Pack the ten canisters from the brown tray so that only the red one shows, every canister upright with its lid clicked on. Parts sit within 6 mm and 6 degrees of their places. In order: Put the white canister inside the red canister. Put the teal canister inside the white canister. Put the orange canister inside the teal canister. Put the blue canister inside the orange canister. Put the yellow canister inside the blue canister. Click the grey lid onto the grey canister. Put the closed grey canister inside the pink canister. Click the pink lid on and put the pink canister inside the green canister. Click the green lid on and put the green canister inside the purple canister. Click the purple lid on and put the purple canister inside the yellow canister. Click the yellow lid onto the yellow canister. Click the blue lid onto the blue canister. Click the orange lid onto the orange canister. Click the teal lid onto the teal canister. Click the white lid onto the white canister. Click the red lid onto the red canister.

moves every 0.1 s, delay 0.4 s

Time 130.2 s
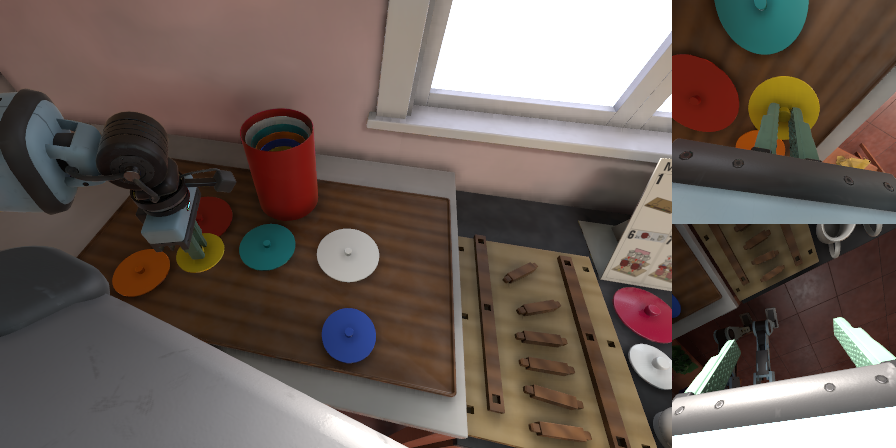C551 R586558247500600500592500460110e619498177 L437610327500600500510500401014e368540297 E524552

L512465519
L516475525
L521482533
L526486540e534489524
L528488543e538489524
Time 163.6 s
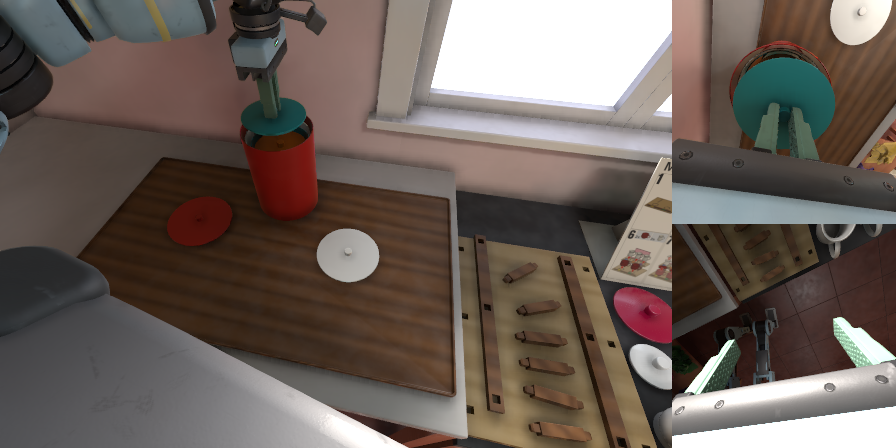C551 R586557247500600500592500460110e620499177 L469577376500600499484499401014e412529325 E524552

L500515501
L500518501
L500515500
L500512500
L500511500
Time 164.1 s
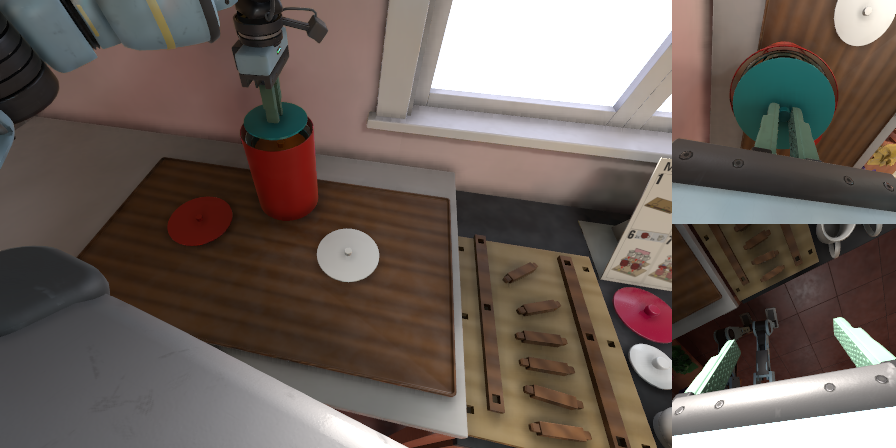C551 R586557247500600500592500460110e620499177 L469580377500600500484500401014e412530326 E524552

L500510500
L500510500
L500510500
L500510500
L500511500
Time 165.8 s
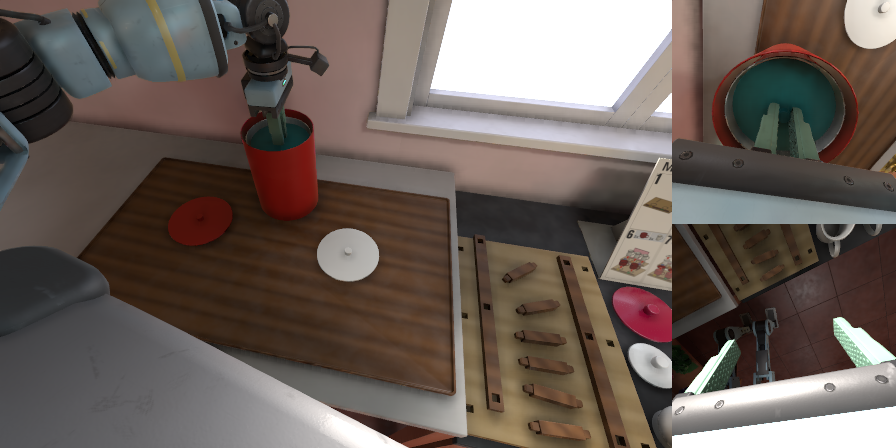C551 R586558247500600500592500460110e620499178 L470591378500600501484501401014e412536327 E524552

hold
L499499500500500500510
L500499500500500500507
L500500499
hold
hold
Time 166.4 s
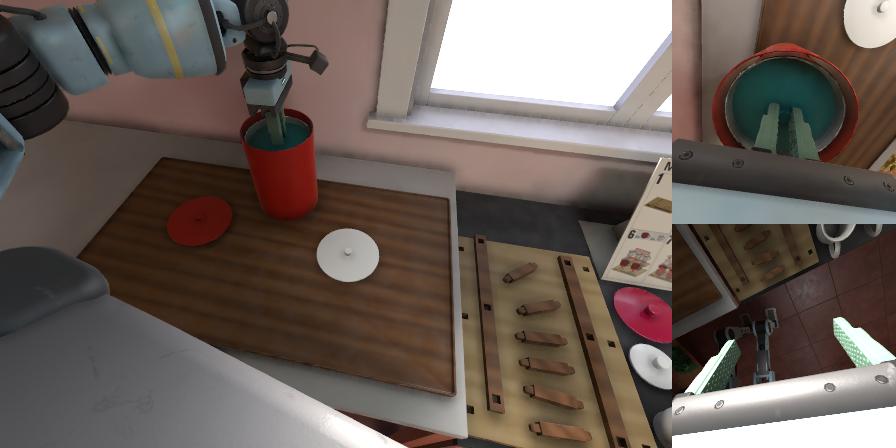C551 R586557247500600500592500460110e620499177 L469591377500600500484500401014e412535326 E524552

hold
L500496500
L500489500
L501481500
L502476500
L509476497
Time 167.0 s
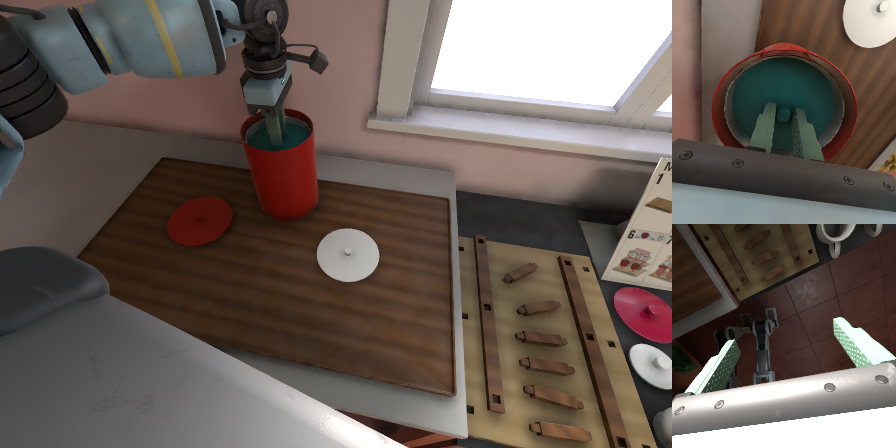C551 R586557247500600500592500460110e620499177 L469591377500600500484500401021e412535326 E524552

L520481493
L532488488
L540496483
L543502476
L540506470e520498503
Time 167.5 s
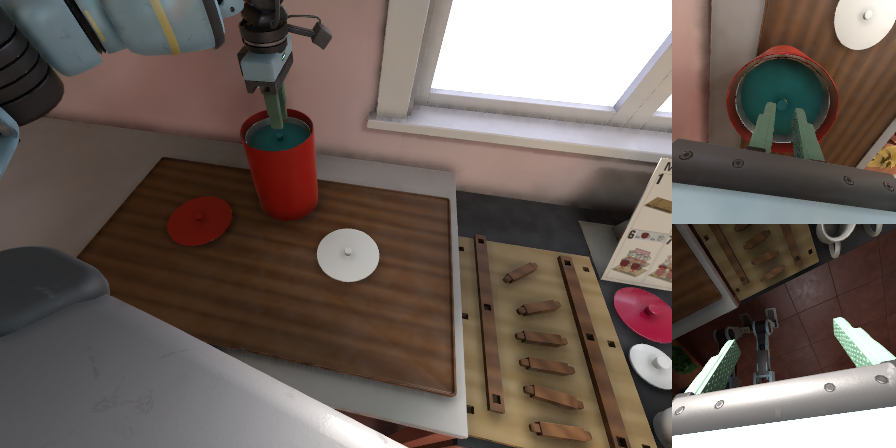C551 R586557247500600500592500460110e620499177 L472580376500600500484500401021e413531326 E524552

L534509467
L525511467
L517518472
L511527478
L508537481
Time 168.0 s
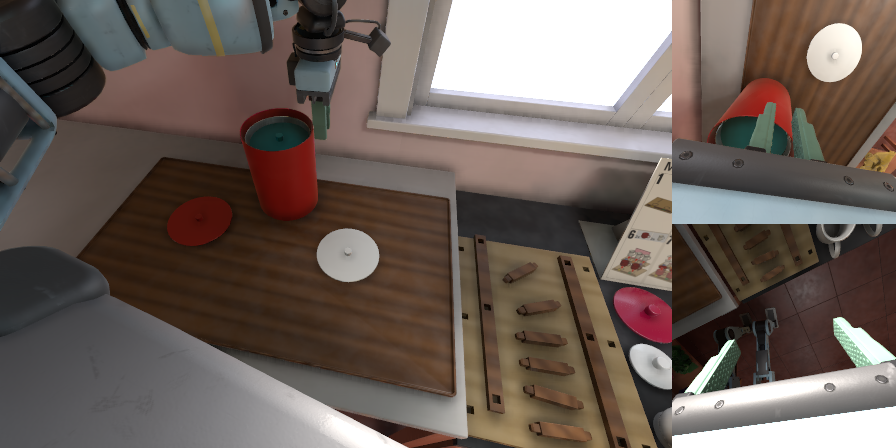C551 R586557247500600500592500460110e620499177 L493579364500600500484500401021e424529328 E524552

L507543481
L506545479
L505546478
L503544479e504517500
L502541481
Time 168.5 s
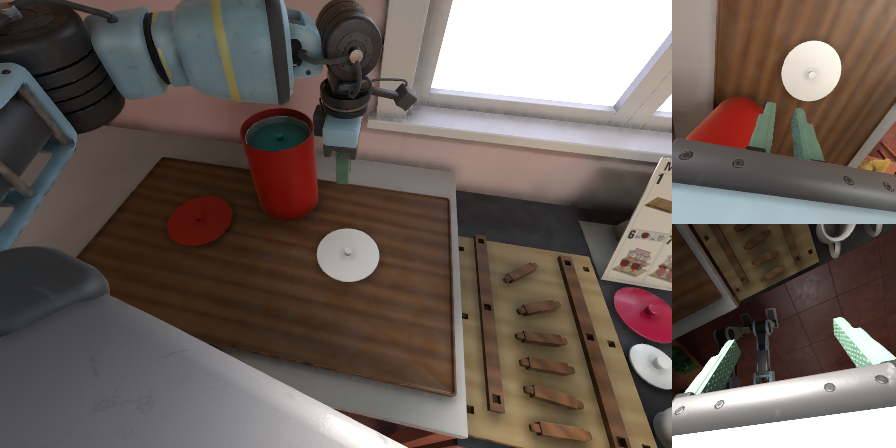C551 R586557247500600500592500460110e620499177 L501594350500600500484500401021e427534328 E524552

L502532485
L501524488
L501514493
L500506497
hold
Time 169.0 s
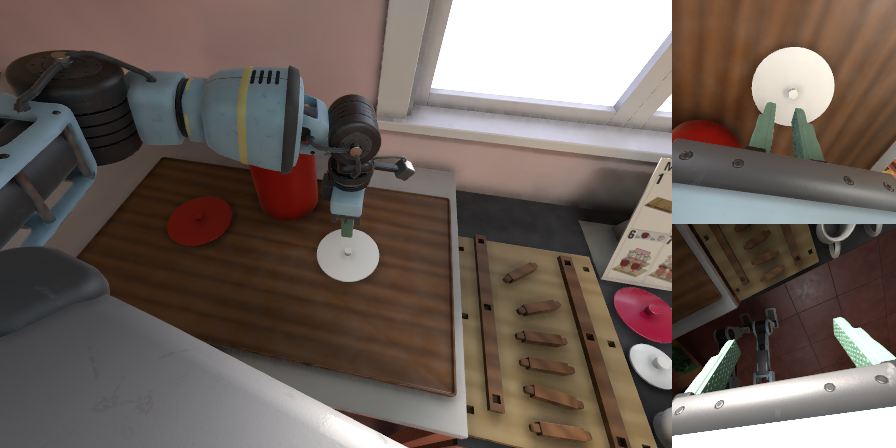C551 R586557247500600500592500460110e620499177 L503617339500600500484500401021e428545328 E524552

L500500500
hold
L500503500500500500507
L500509500
L500514500
L500516500
L500514501
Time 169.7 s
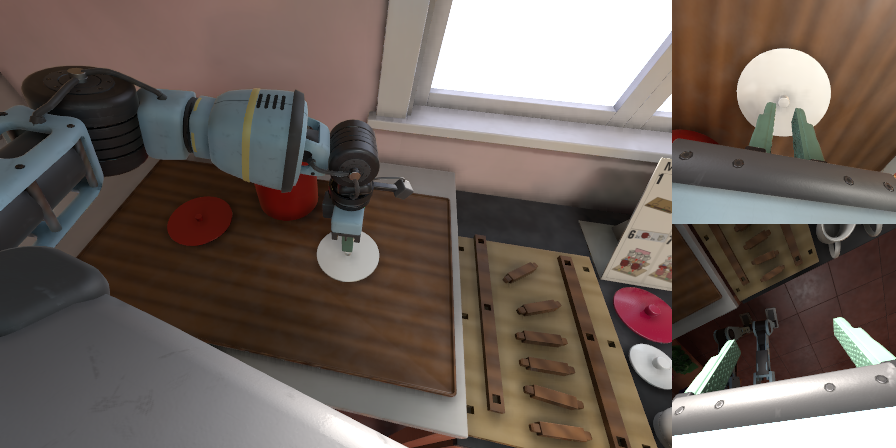C551 R586557247500600500592500460110e620499177 L503622337500600500484500401021e429548328 E524552

L500512501
L500508500
hold
hold
L500500500
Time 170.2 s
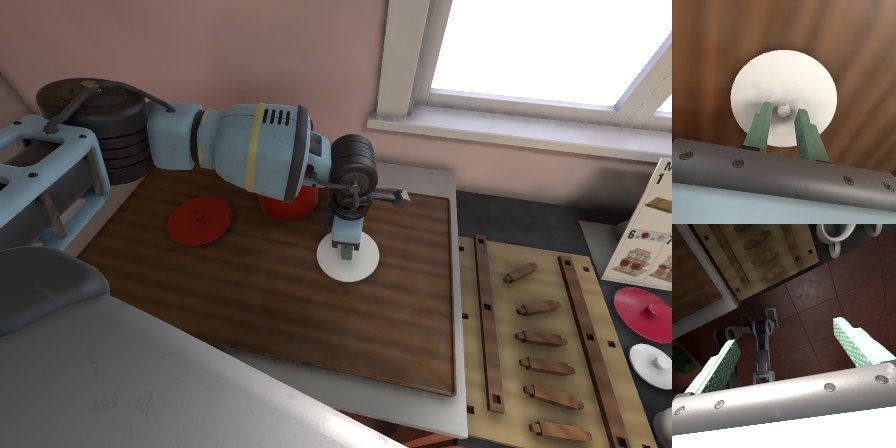C551 R586557247500600500592500460110e620499177 L503629337500600500484500401028e430552328 E524552

hold
L500500500500500500482
hold
hold
hold
L500495500
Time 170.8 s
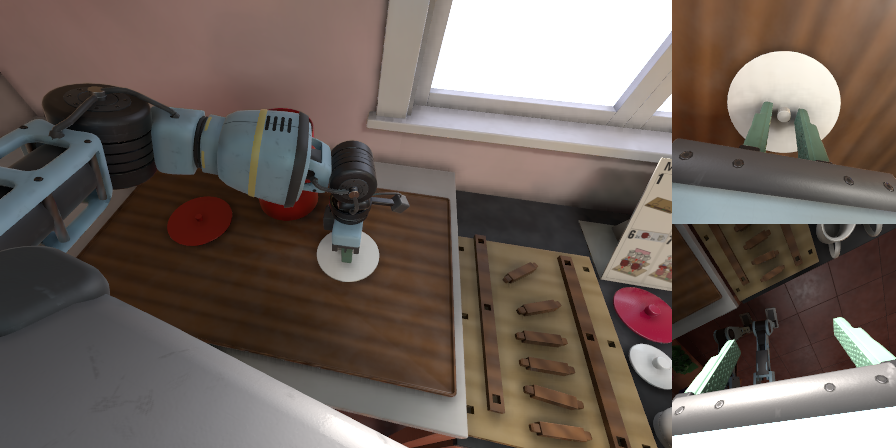C551 R586557247500600500592500460110e620499177 L503631337500600500484500401025e430553327 E524552

L500487501
L499475501
L499463501
L498454501
L498448501e496472502
L498446502
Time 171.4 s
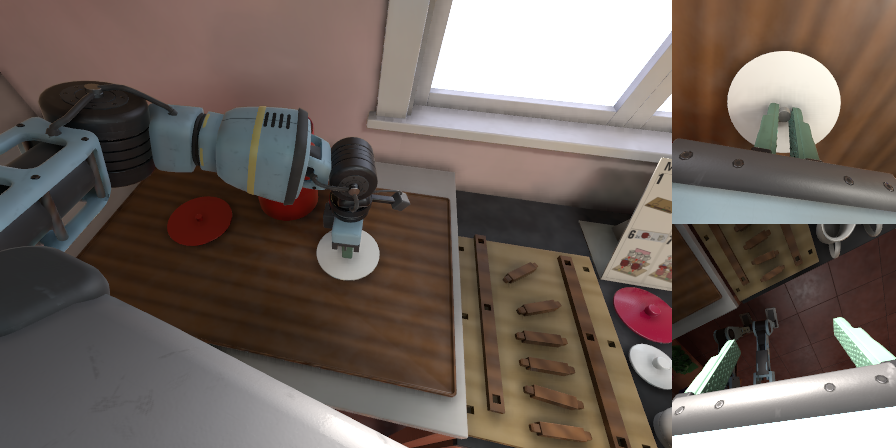C551 R586557247500600500592500460110e620499177 L503628337500600500484500401014e430552328 E524552

L498444502
L499447501
L499452501
L496460505
L491470511
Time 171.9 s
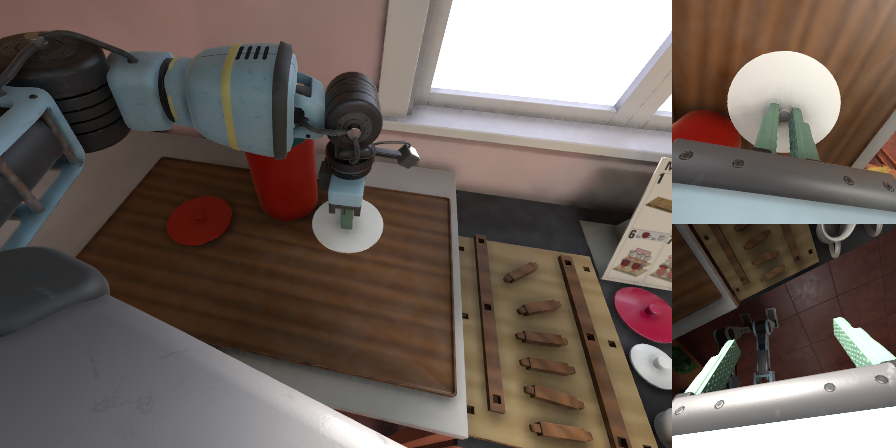C551 R585557247500600500592500460110e620498177 L502603338500600500484500401014e426539328 E524552

L483479520
L474486530e483492496
L468489538
L466490541
L465491541
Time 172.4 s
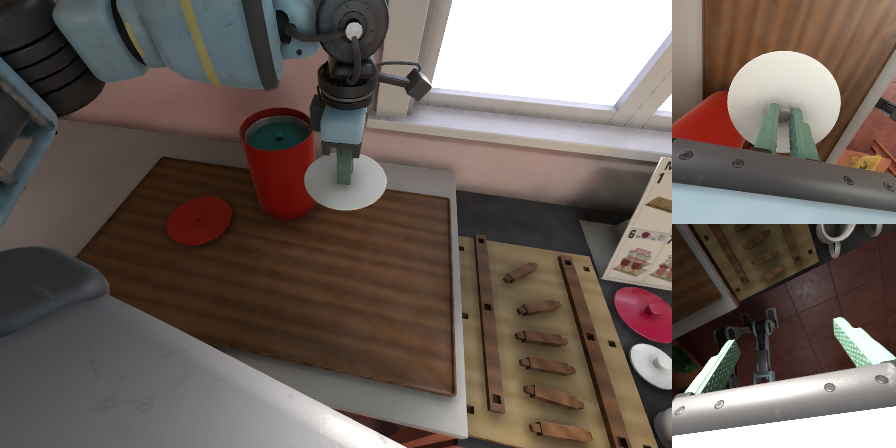C551 R585557247500600500592500460110e620498177 L500579340500600500484500401014e424529328 E524552

L465491541
L466496540
L469504536
L477512527
L488516515
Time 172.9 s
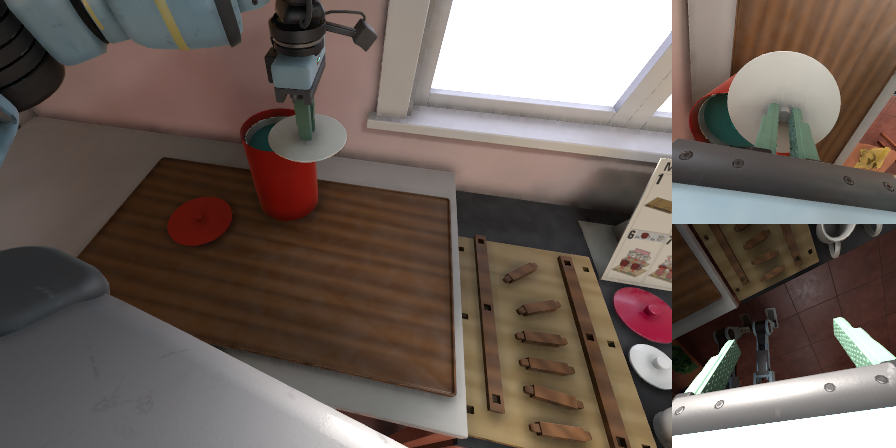C551 R586558247500600500592500460110e620499177 L483573360500600500484500401014e415527326 E524552

L494513507
L498506502
hold
hold
hold
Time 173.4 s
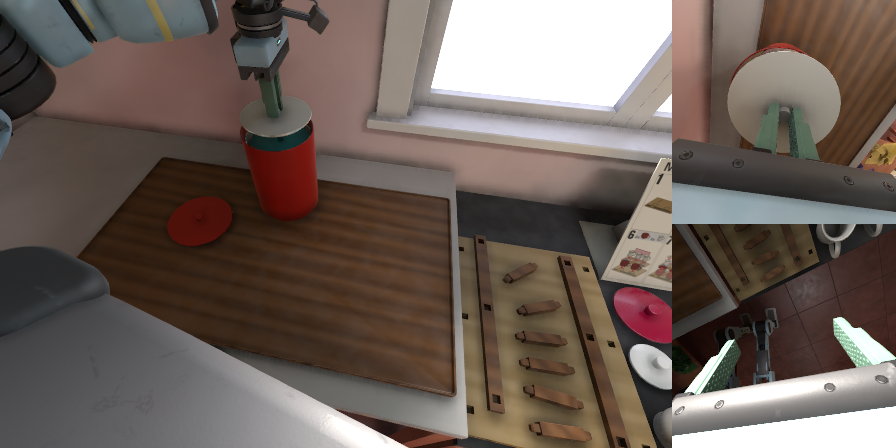C551 R586558247500600500592500460110e620499177 L470576376500600500484500401014e412530325 E524552

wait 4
L500506500
L500512500
L500513500
L500511501
L500510500
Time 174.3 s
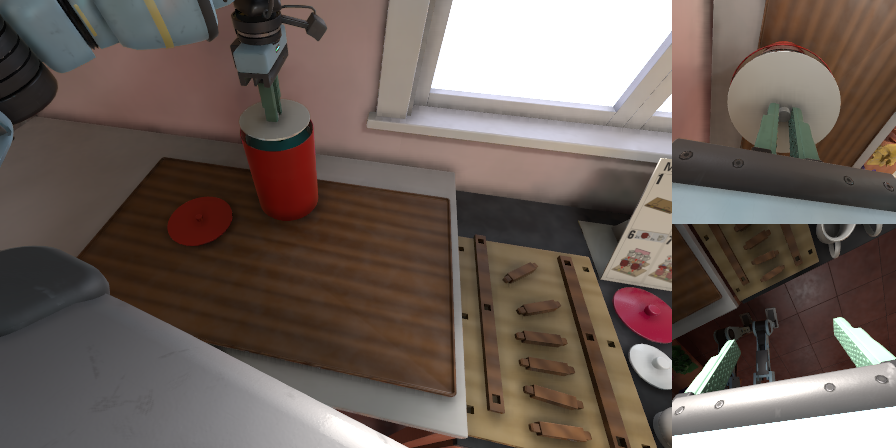C551 R586558247500600500592500460110e620499177 L469578377500600500484500401014e412530325 E524552

L500510500
L500510500
L500511500e501501501
L500511500
L500513499
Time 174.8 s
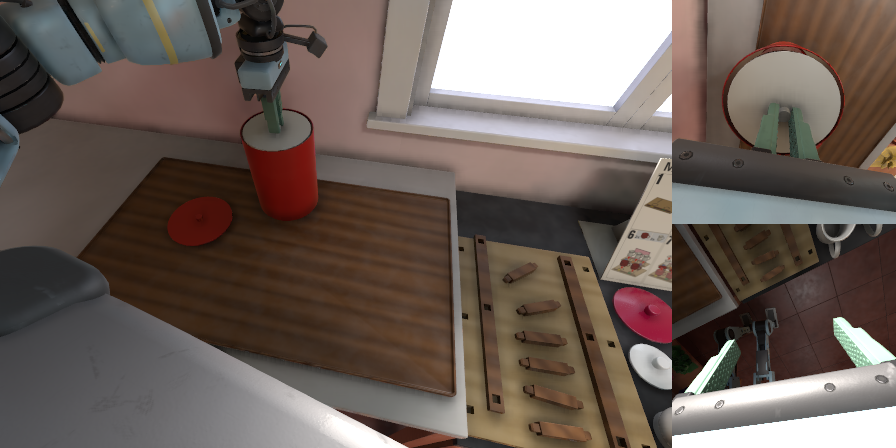C551 R586558247500600500592500460110e620499177 L469585377500600500484500401014e411533326 E524552

L500517499
L500521499
L499521499
hold
hold
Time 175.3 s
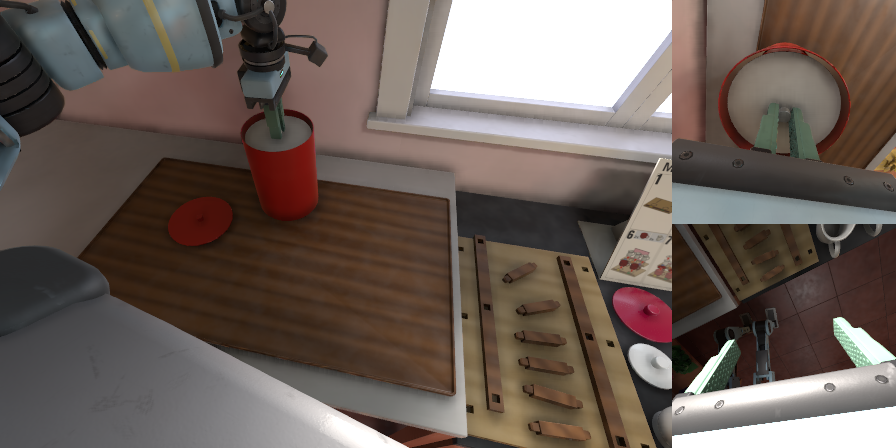C551 R586558247500600500592500460110e620499178 L469588378501600501485502401014e411534326 E524552

L499514499
L499507499
L500503499
L500500499
hold
hold
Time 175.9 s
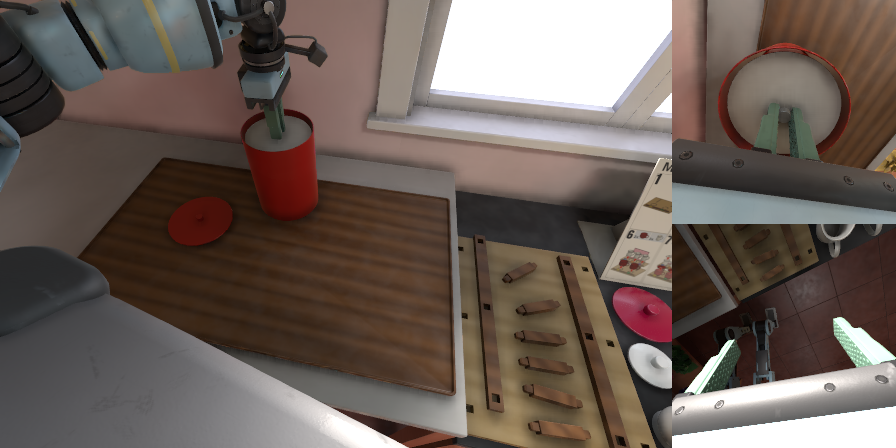C551 R586558247500600500592500460110e620499178 L469588377501600501485501401014e411534326 E524552

L500500499499500501510
L500500499499500501508
hold
hold
hold
hold
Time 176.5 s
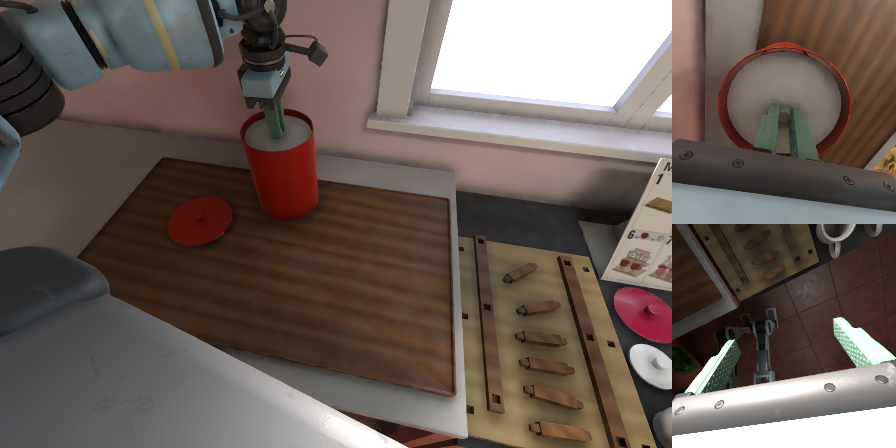C551 R586558247500600500592500460110e620499177 L469587377500600500485500401021e411534326 E524552

L500495500
L500487500
L495481499
L487480495
L475484491
L463490487
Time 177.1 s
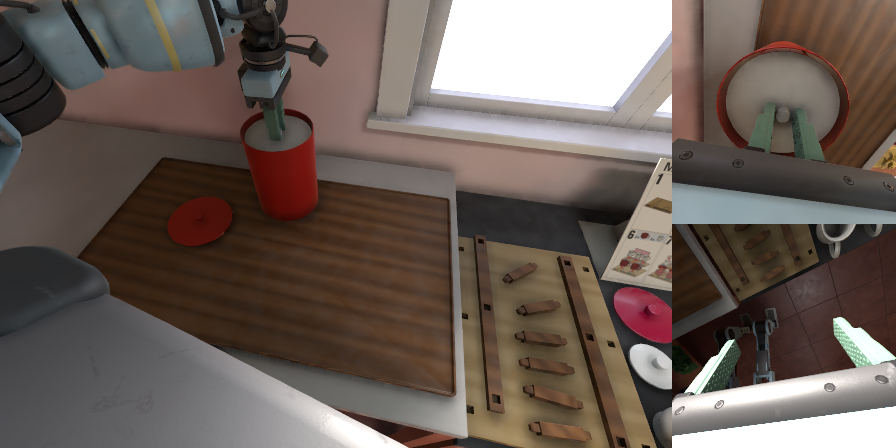C551 R586558247500600500592500460110e620499177 L469587377500600500485500401022e412534326 E524552

L454497483
L450503482
L451507482
L455510483500500500500
L463515486
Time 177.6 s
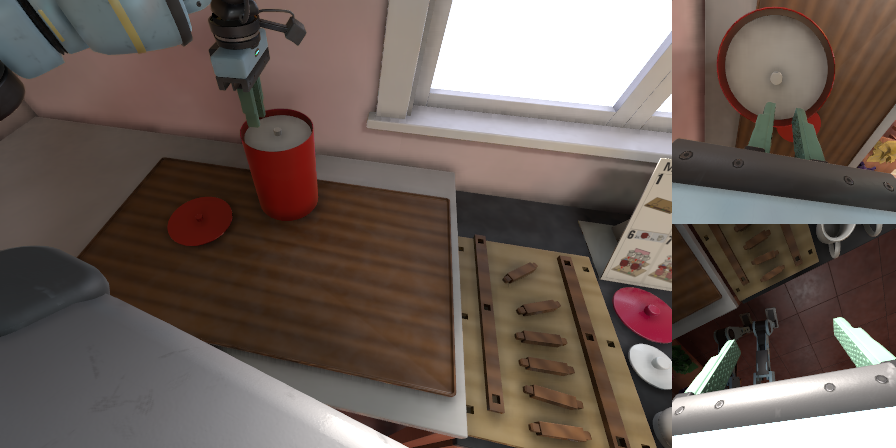C551 R586558247500600500592500460110e620499177 L459578373500600500485500401022e402531322 E524552

L474524491
L481534494e486505489
L482543494e488507489
L481547493
L482549493
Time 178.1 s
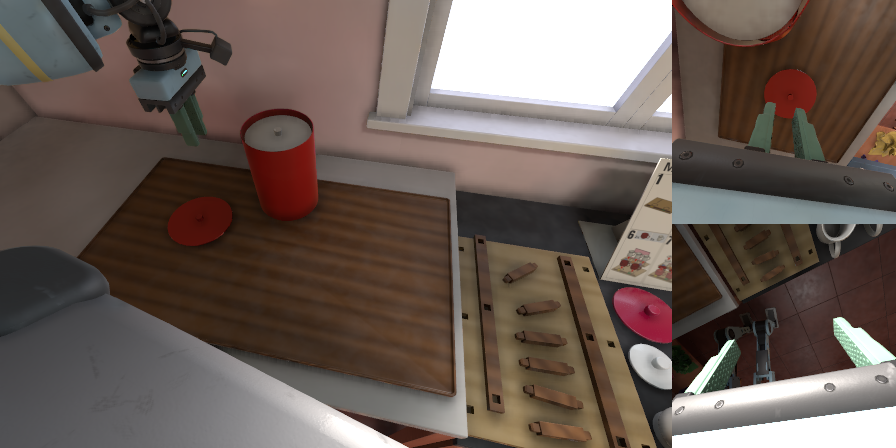C551 R586558247500600500592500460110e620499177 L434582364500600500485500401022e380535310 E524552

L485546495
L489542496
L495535498
L498526500
L500517500
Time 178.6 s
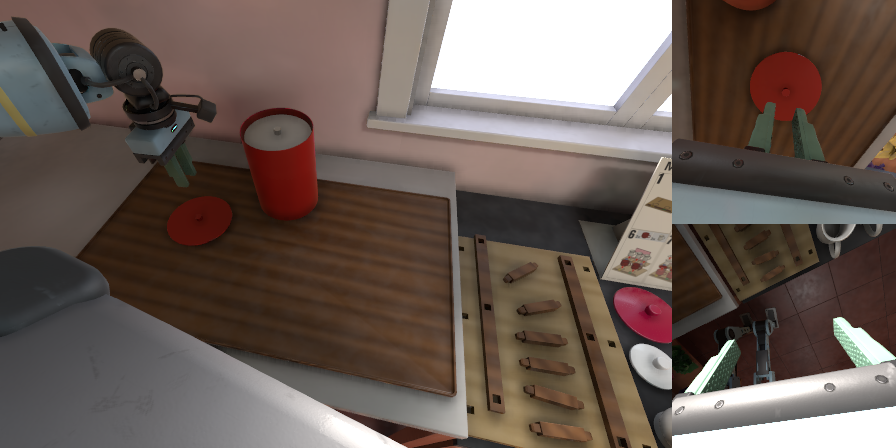C551 R586557247500600500592500460110e620499177 L424605360500600500484500401022e374539303 E524552

hold
L500501500
hold
hold
L500506500500500500506
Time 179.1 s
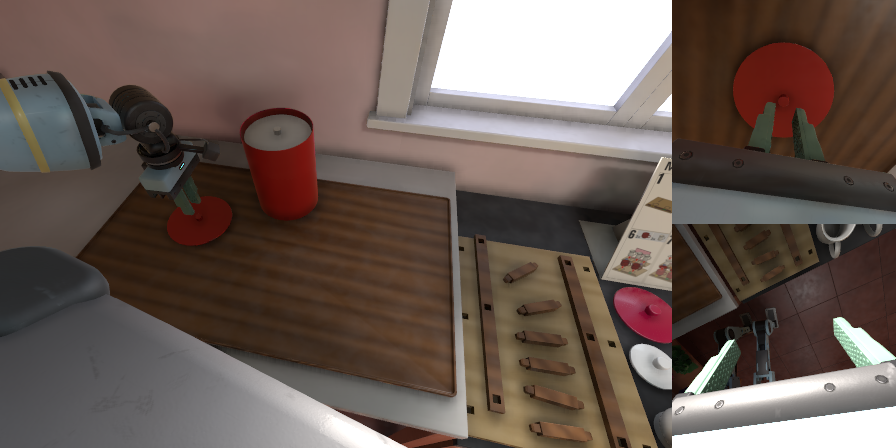C551 R586557247500600500592500460110e620499177 L421622359500600500484500401022e374543303 E524552

L500512500
L500515500
L500515500
L500513500
L500510500
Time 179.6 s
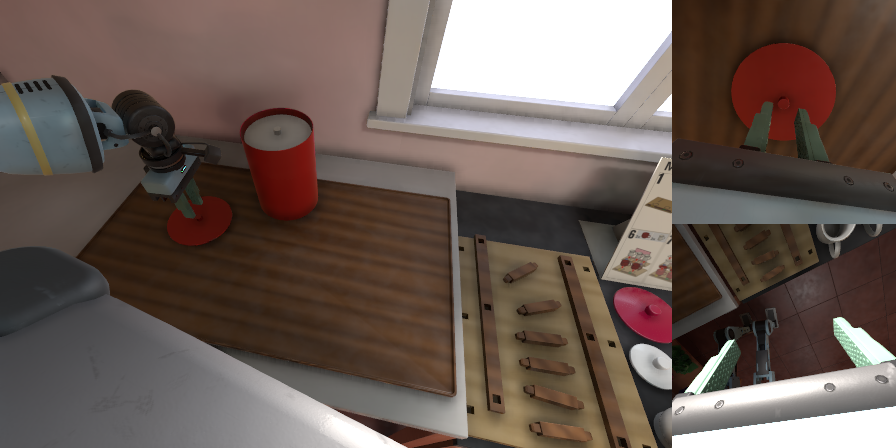C551 R586557247500600500592500460110e620498177 L421624359500600500485500401028e374544303 E524552

L500505500
L500502500
hold
hold
L500500500500500500482
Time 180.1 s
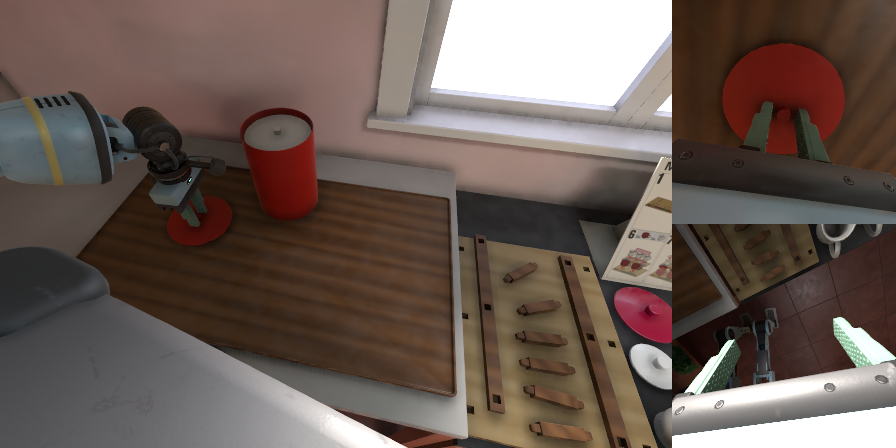C551 R586557247500600500592500460110e620498177 L421630359500600500484500401028e375546305 E524552

hold
hold
hold
L500495500
L500487500
L500474500
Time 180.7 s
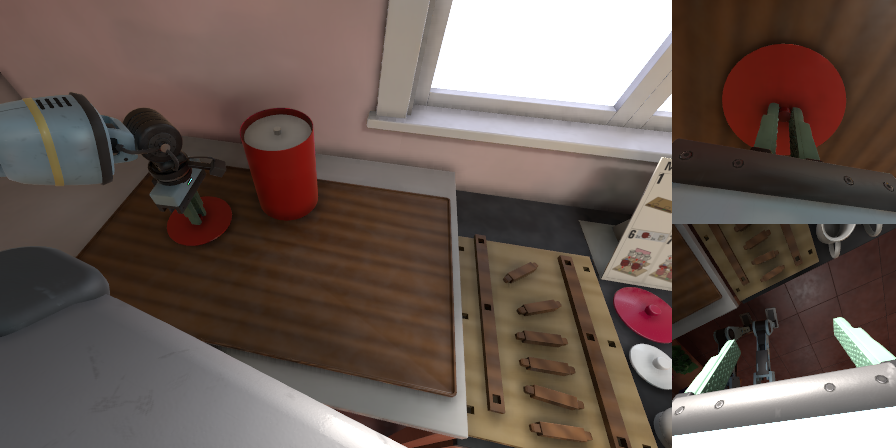C551 R586557247500600500592500460110e620498177 L421630359500600500484500401014e375546305 E524552

L500462500e494487495
L500453500
L500448500
L500445500
L500444500
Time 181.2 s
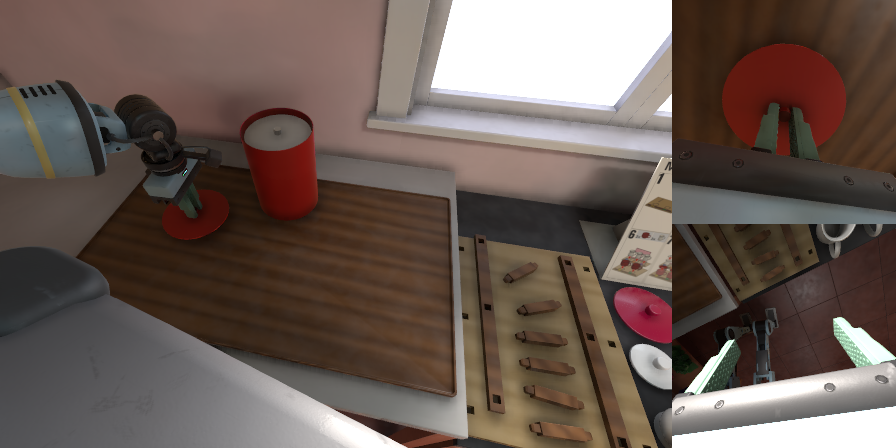C551 R586557247500600500592500460110e620499177 L421623359500600500484500401014e374545303 E524552

L500447500
L500453500
L504462501
L513472504
L525480509e518489518
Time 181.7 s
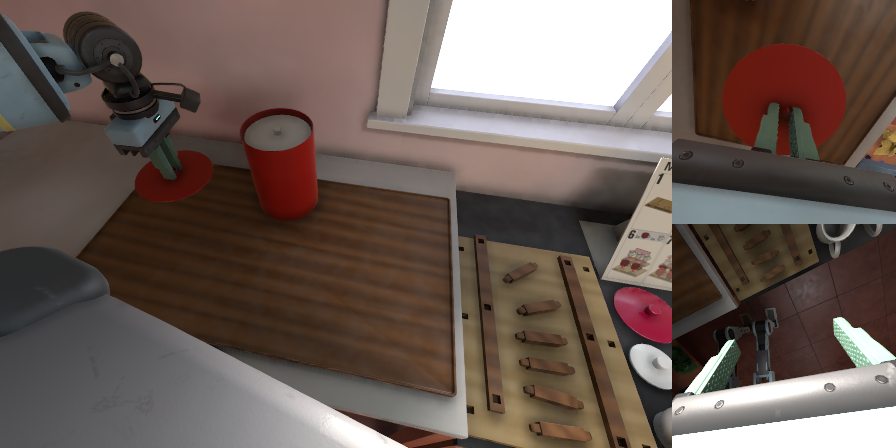C551 R586557247500600500592500460110e620499177 L421594359500600500484500401014e371538301 E524552

Re499496500 L538486515e528488525
L548489518e536489529
L552491518
L553489519
L552492519
